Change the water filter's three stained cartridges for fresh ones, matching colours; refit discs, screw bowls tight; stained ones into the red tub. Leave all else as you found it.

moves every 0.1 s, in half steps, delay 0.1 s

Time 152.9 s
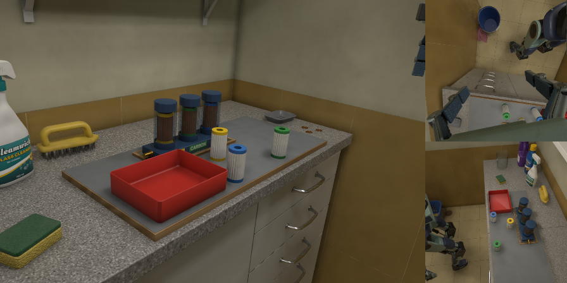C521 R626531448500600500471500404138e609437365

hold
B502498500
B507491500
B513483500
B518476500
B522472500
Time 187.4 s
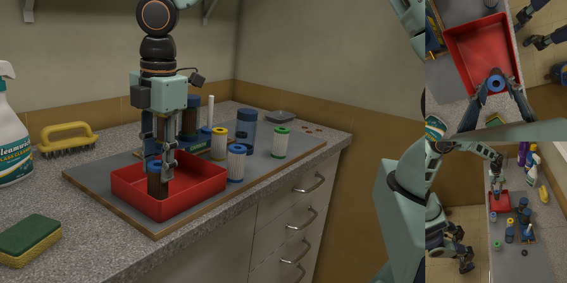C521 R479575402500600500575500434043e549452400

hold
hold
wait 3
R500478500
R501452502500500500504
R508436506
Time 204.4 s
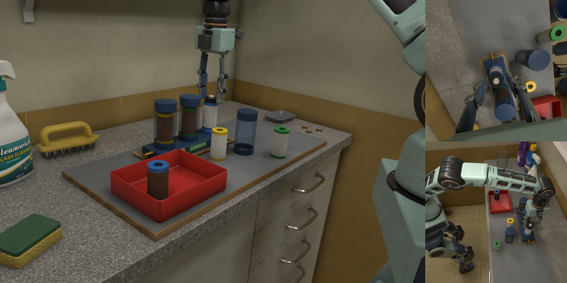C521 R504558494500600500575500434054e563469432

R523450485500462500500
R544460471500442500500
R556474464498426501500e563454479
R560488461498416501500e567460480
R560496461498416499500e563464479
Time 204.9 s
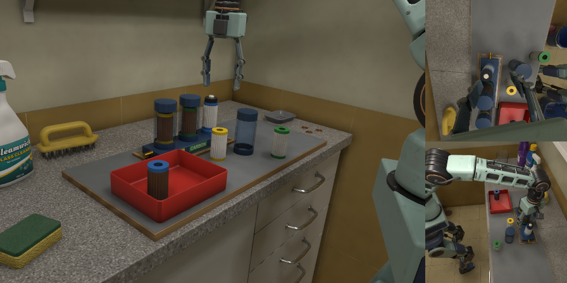C521 R512548489500600501596500472076e573460427

R557498459498416499500
R556514462498420501500
R549532468498430501500
R530540481498452499500
R512540492499472498500
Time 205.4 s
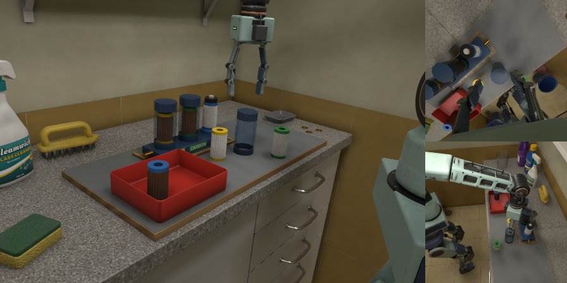C521 R527549479500600501592500540076e588452421

R503528497500488500500
R501512498
R500504500
hold
hold
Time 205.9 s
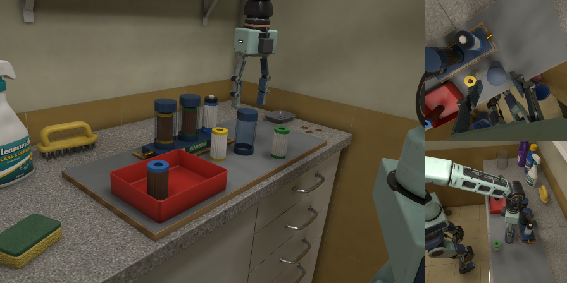C521 R529556477500600501582500557076e590453422

hold
R500520500
R501538502
R501542502
R500534500500500500500
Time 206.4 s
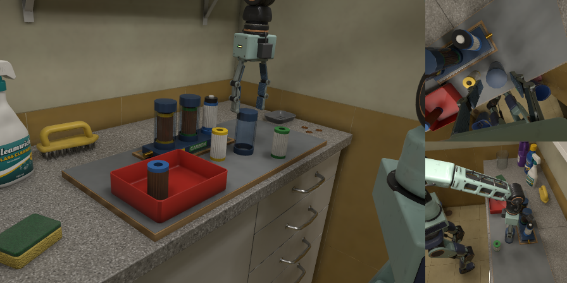C521 R529561478500600500583500556076e589455424

R500518500
hold
R500500500
R500500500500500500471
hold
hold
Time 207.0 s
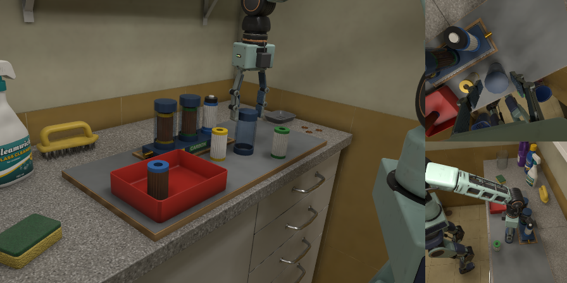C521 R529565478500600500583500556076e589456426

hold
hold
hold
hold
hold
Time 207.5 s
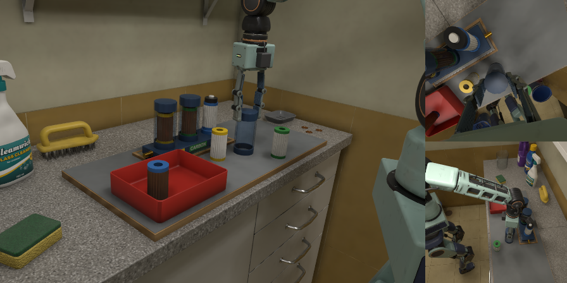C521 R529565478500600500583500556056e589456426

R500476500
R498450501500498500500
R489426507
R481416514500496500500
R477408515500494500500
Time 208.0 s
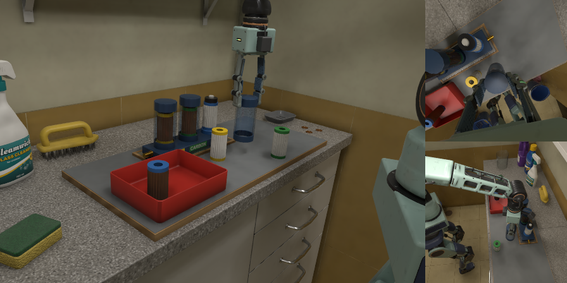C521 R528553479500600500582500558056e589454423

R477406513500494500500
R477410515500494500500
R472416518500494500500
R459424526500494500500
R445436534500494500500
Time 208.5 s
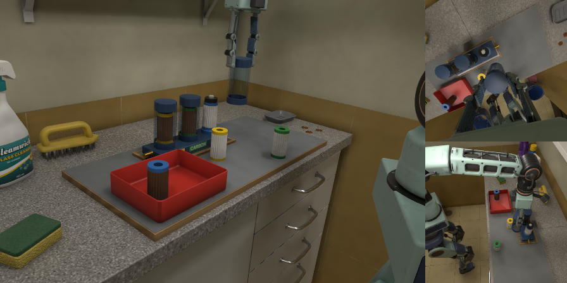C521 R521528483500600500578500562056e585453421

R440460539499494498500
R442486539500494500500
R449522533502496499500
R461550525502498499500e471546529
R479576514e500528523
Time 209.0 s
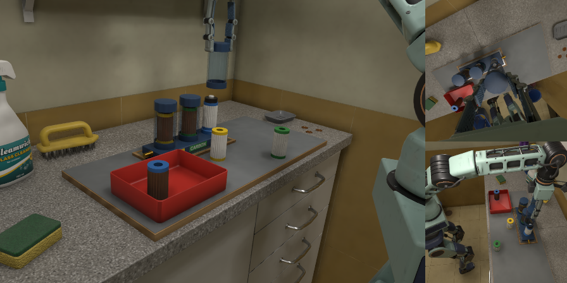C521 R506524492500600500575500566056e569465431

R496590507
R502594501
R502590499
R502576499
R499554498
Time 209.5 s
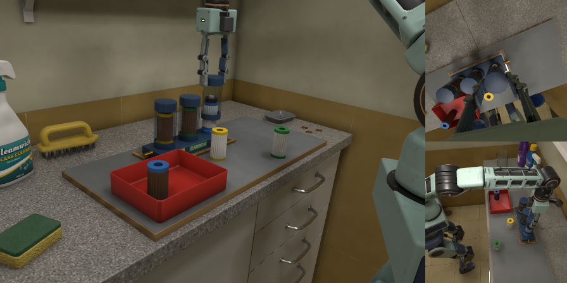C521 R505548494500600500575500566056e570471436

R499534498
R500520500
R502514501
R502512501
R501514502
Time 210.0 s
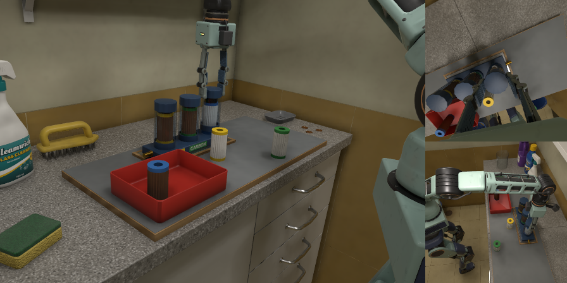C521 R505555493499600501575500566056e571472437

hold
hold
R501510502
R501504502
R501502502
R502504501
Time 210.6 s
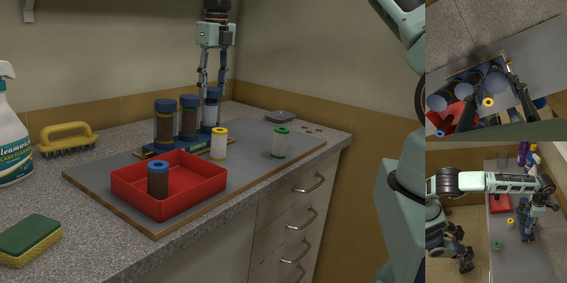C521 R504555494500600500575500566056e571472437

hold
R501504498
R499506498
R498506499
R499506502
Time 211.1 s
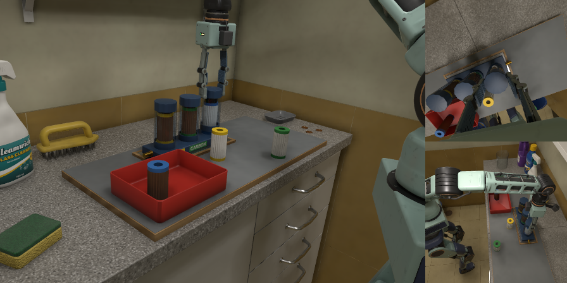C521 R505555493500600501575500566056e571472437

hold
hold
R501506502
R501506504
R503506503
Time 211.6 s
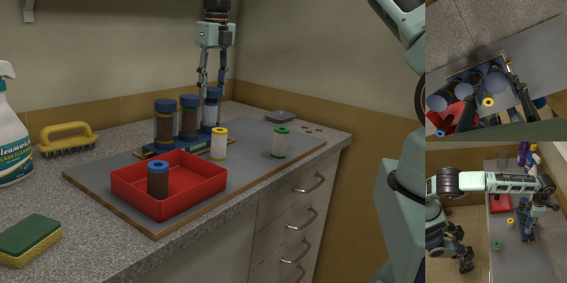C521 R504555494500600500575500566056e571473437

R504506501
hold
R501500502
R499502502500500500500
R498504501
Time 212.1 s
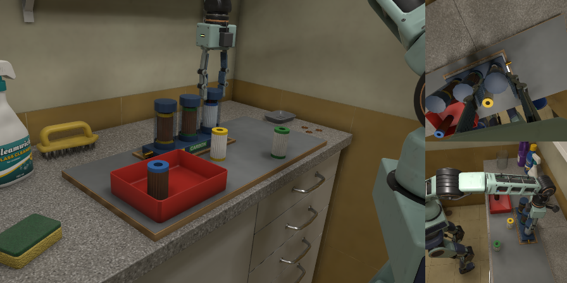C521 R505556494500600500575500566056e571473437

R502504499501500502500
R501506498
R502508499
R500510500
hold
R500508500
hold
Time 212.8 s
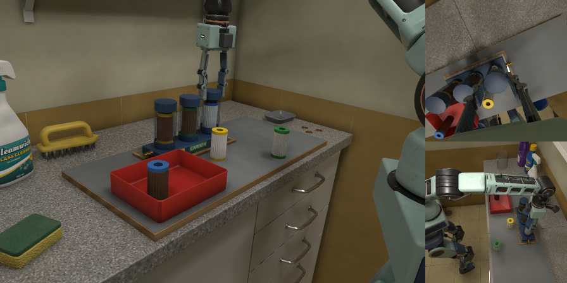C521 R504556494499600501575501566056e571473438

hold
hold
R500500500500500500500
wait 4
R500502500499518498500
R501504498499538496500
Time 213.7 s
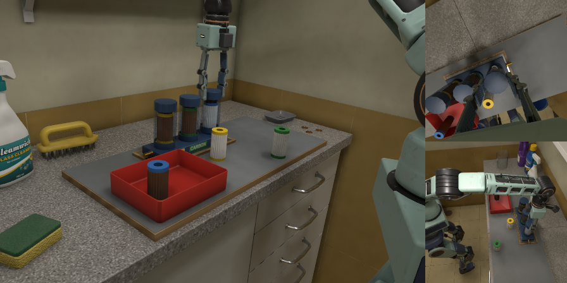C521 R504556494499600501575501566056e571473437

R501504498499556498500
R501504498499572498500
R501504498499590498500
R501504498499602498500
R501504498499608498500
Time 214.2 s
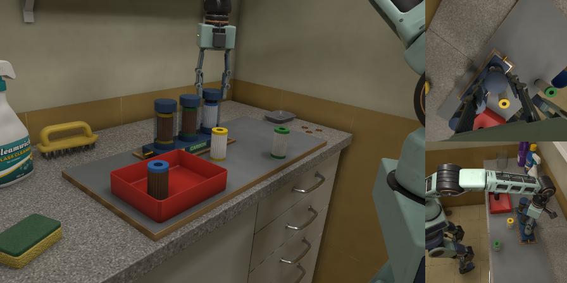C521 R504556494499600500599501513056e568471435

R501504498499610498500
R501504498499610498500
R501504498499610498500
R501504498501612498500
R501504498501612498500e485496490
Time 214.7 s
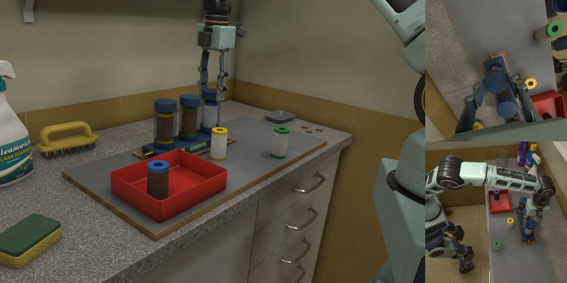C521 R504557494499600500562500422056e564468431

R501504498500610500500
R501504498500610500500
R501504498502610499500
R501504498501610498500
R501504498501610498500
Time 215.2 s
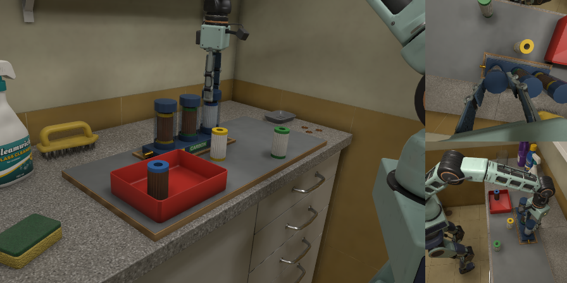C521 R504557494499600500464500407056e559467428

R501504498501610498500
R501504498501610498500
R501504498501610498500
R501502498501610498500
R501502498501610498500
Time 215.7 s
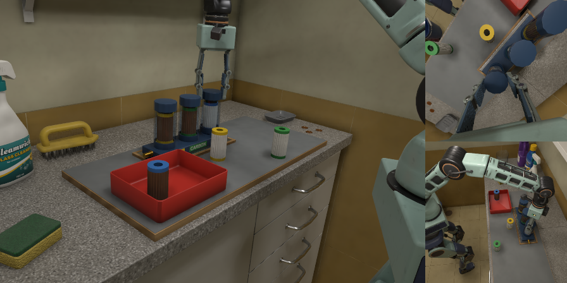C521 R504557494499600500401499484056e554466424

R501502498501610498500
R501502498499610498500
R501502498499608498500
R501502498499608498500
R501502498499608498500e485504490
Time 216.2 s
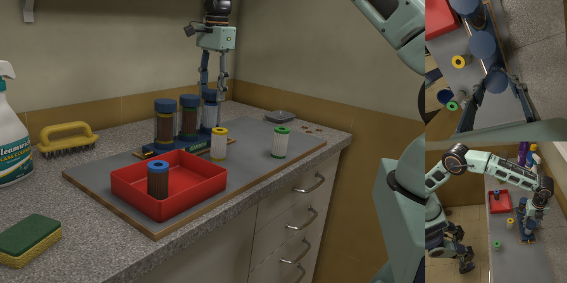C521 R504557494499600500429500571056e549467421

R501502498499610498500
R501502498499610498500
R501502496499610498500
R501502496499608498500
R501502498499604498500
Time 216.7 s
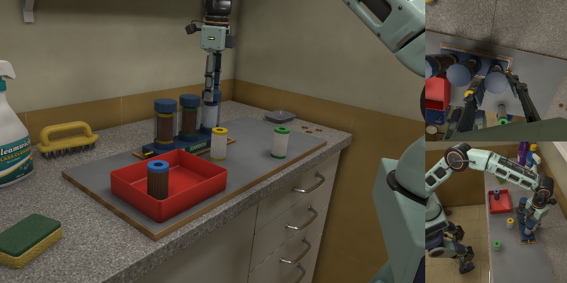C521 R504558494499600500535500594056e544468418

R501502498499586498500
R501502498499566498500
R501502498499542498500e477512485
hold
hold
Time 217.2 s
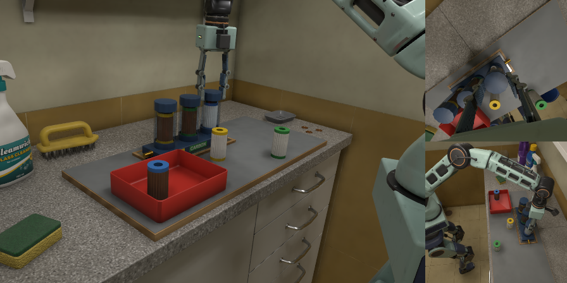C521 R504558494499600500587501549056e539470415

R501500498499500498514
hold
hold
hold
R498502501
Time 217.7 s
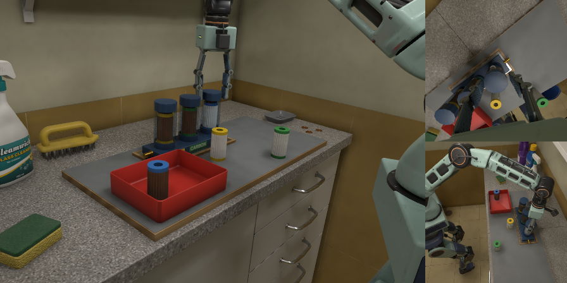C521 R505558494500600500589500546070e538470414

R498500501500482500500
R498496501500454500500
R501494502500426500500
R502498499500406500500
R502500499500394500500
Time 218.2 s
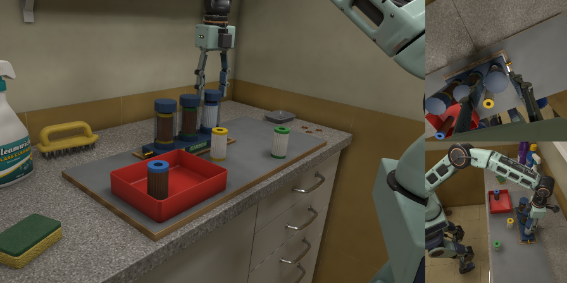C521 R504557494500600500576500565070e539470415

R500500500498390501500
R500500500498390501500
R501500502500390500500
R500500500500390500500
R500500500500390500500
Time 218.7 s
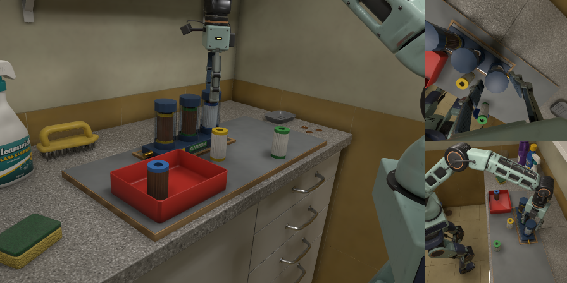C521 R504557494500600500474500597070e545468418

R500500500498390501500
R500500500498390501500
R500500500500390500500
R502500499500390500500
R500500500499390498500
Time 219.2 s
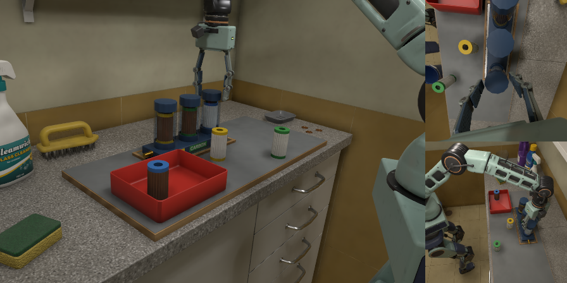C521 R504557494500600500407500536070e550466421

R500500500499390498500
R500500500498390501500
R500500500498390501500
R500502500498390501500
R500502500500390500500
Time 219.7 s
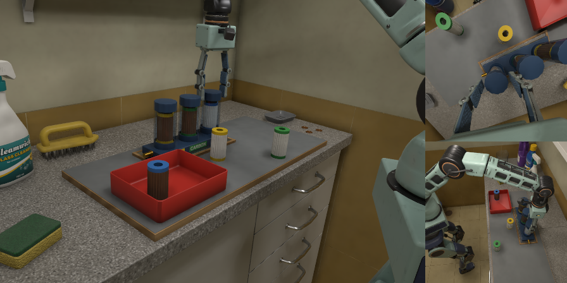C521 R505557494500600500430500429070e555466424

R501500502500390500500
R500500500500390500500
R500500500498390501500
R500500500498390499500
R500500500499390498500
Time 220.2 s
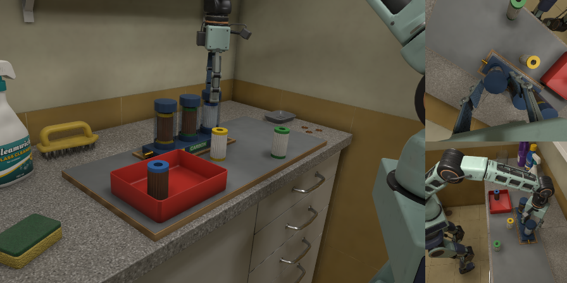C521 R504557494500600500526500403070e559467428

R499502498500390500500e523506516
R500500500498388501500
R501500502498390501500
R500502500498392501500
R499500498498390501500
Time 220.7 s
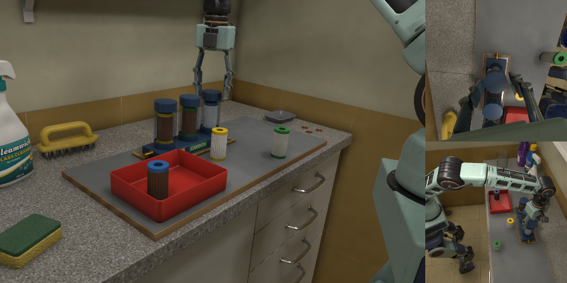C521 R504557494500600500597500475070e564469432

R500500500500400500500
R500500500500414500500
R500500500498436501500
R500500500500460500500
R500500500500478500500
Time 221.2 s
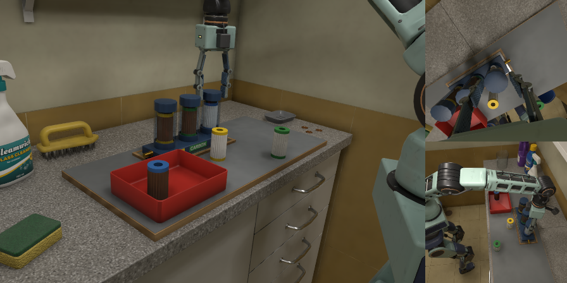C521 R504557494500600500585500553070e568471435

R500500500500488500477
hold
R500500500500498500500
R499500498
hold
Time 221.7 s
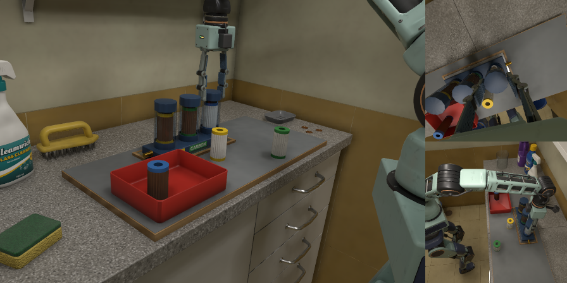C521 R504557494500600500575500566058e568472436

hold
hold
hold
R502500499500528500500
R502502499500560500500
R502502499500584500500
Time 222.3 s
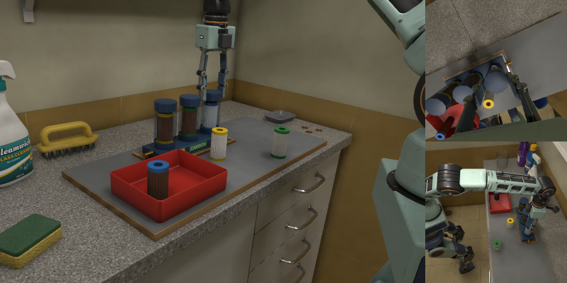C521 R504557494500600500580500560057e568471435

R502502499502602499500
R502502499502612499500
R502502499502614499500
R502502499502612499500
R502502499502612499500
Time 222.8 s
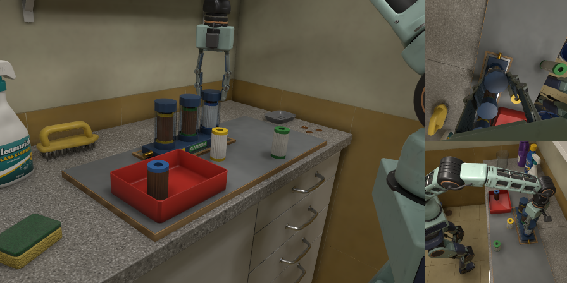C521 R504557494500600500598500482057e564469432

R502502499502612499500
R504500499502614499500e489492489
R504500499502612499500
R504500499502612499500
R504500499502614499500
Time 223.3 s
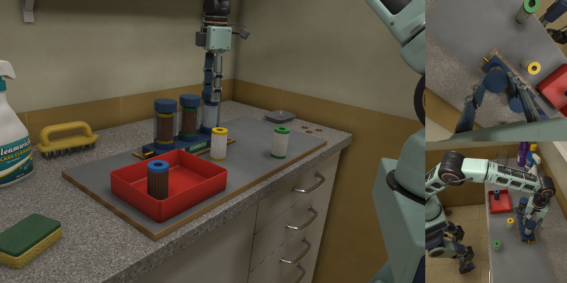C521 R504557494500600499523499403057e560468429

R503500497502612499500
R503500497501610498500
R503500497501610498500
R503500497501612498500
R503500495501612498500
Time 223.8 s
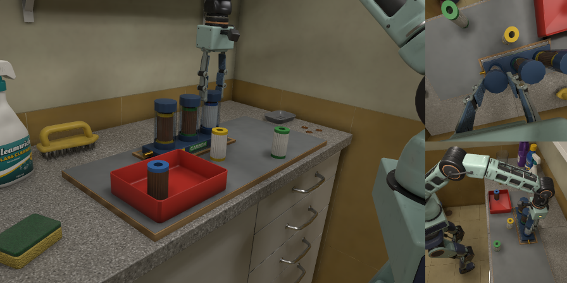C521 R504558494499600499434499425057e555467425

R503500495501612498500
R503500495501610496500
R501500496499612496500
R501500496499612498500
R501500496499614498500
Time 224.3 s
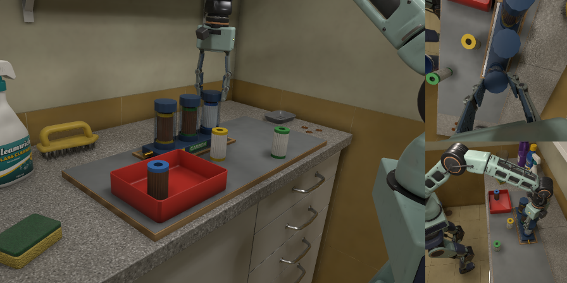C521 R504558494499600501402499521057e549466421

R501500496499612498500
R499500496499612498500
R499500496499610498500
R499500496498600501500
R499500498498590501500
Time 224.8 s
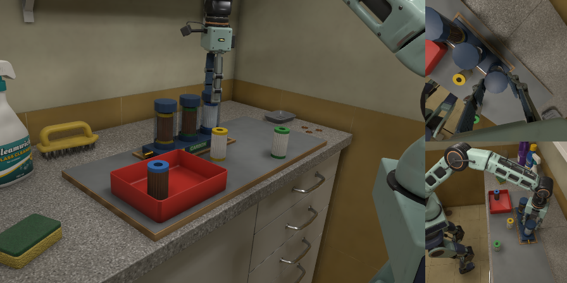C521 R505558494500600501470499595057e543468417

R499500498500576500500
R499500498500564500500
R499498498500550500500e496502501
R499498498500538500500
R499498498500528500500
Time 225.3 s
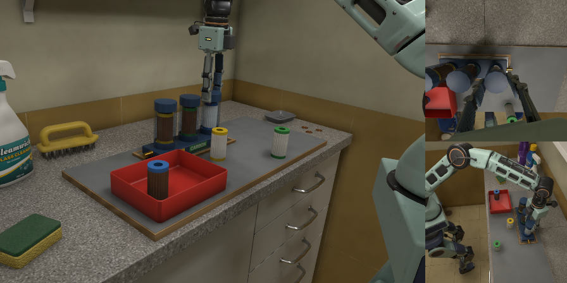C521 R505558494500600500542500591057e540469416

R499498498500522500500
R499498498500514500500
R499498498500508500500
R499498498500506500500
R500500500500500500500
hold
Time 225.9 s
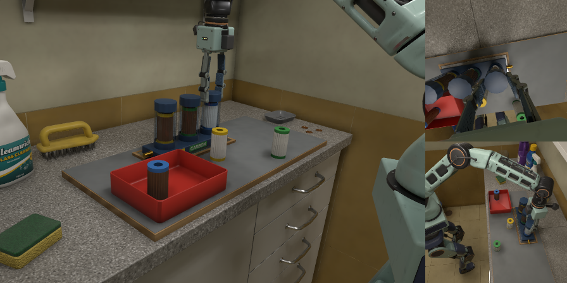C521 R504558494500600500559500581057e540469415

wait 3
R499500498500500500515
hold
R500494500
R501474502
R499452498
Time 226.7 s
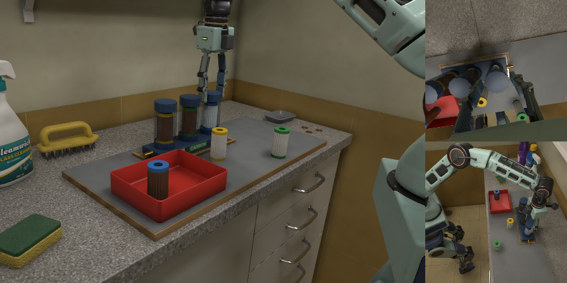C521 R504558494500600500559500581072e540469415

R488440485500508500500
R473440470500518500500
R458446453500526500500
R452460445500530500500
R452492445499528498500
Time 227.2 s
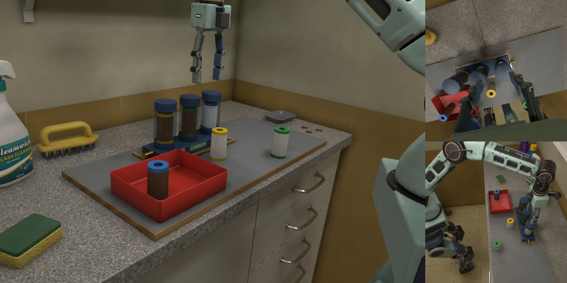C521 R499543488500600501568500573072e540465410

R458522453498524499500
R474542472498516501500
R489542489500508500500
R497528497500504500500
R499514498
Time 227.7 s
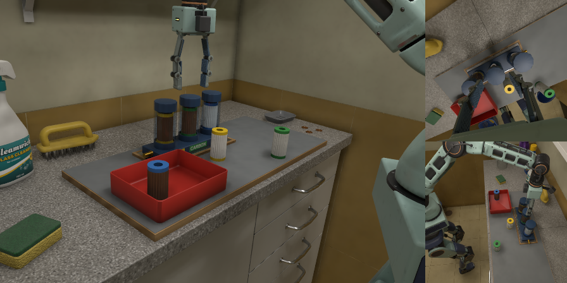C521 R490548477501600500581500559072e535465403

R500504500
hold
hold
R501522498
R501540498
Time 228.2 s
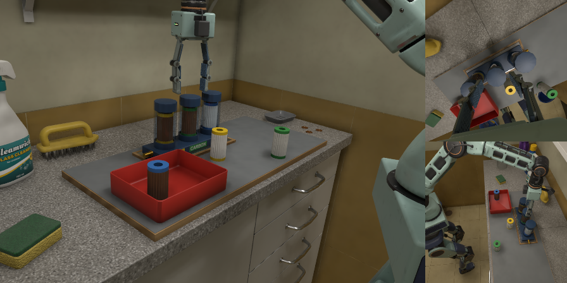C521 R490550477500600500581500558072e535465403

R499544498
R500534500
R500518500
hold
hold
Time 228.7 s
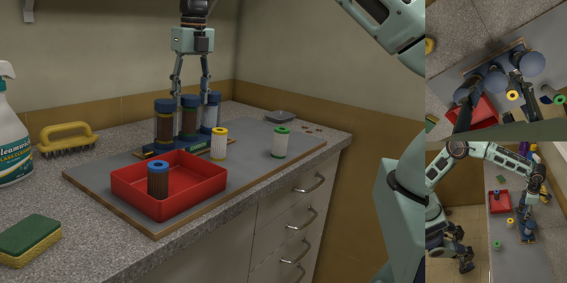C521 R490559477501600500581500558072e533467404

R500500500501500502475
hold
hold
hold
hold
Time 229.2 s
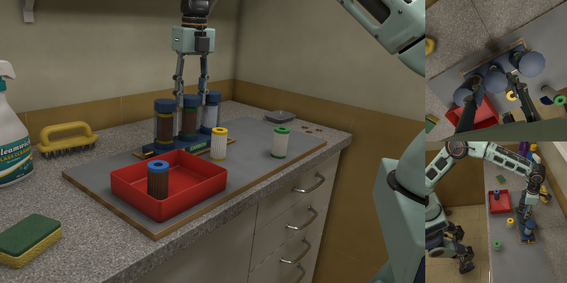C521 R490559477500600500581500558056e533467403

hold
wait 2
R499500498500482500500
R499500498500462500500
R499500498499442498500
R499500498499424498500
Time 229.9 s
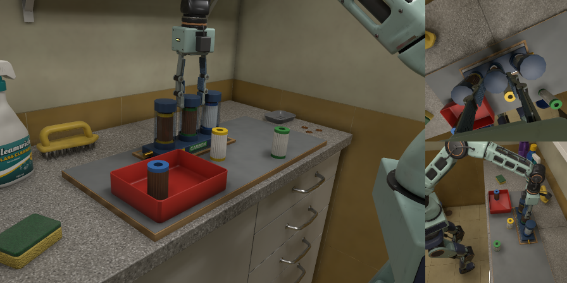C521 R490559477500600500573500568056e534466404

R499500498500404500500
R498500499500388500500
R498500499499384498500
R498500499499382498500
R497500497498382501500
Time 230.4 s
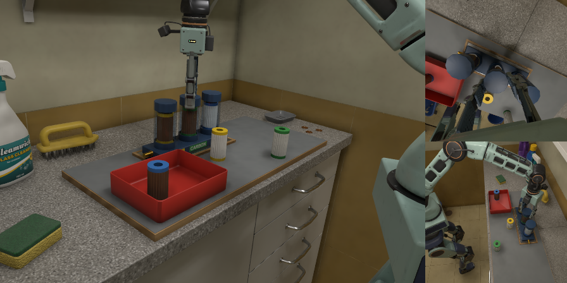C521 R490559477500600500492500600056e538464407

R497500497498382501500
R497500497498382501500
R499500496498382499500
R498500494498384499500
R498500494498384499500
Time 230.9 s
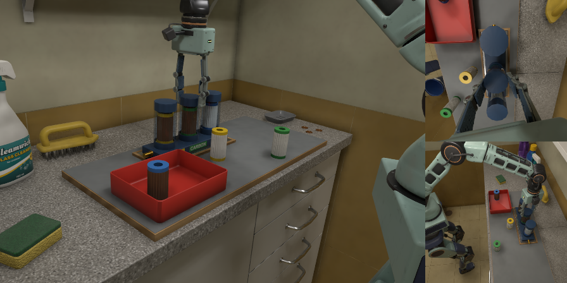C521 R490558478500600501407499537056e544463412

R500502494497384497500
R500502494497382497500
R500502494497382497500
R502502493497384497500
R502502493498382494500
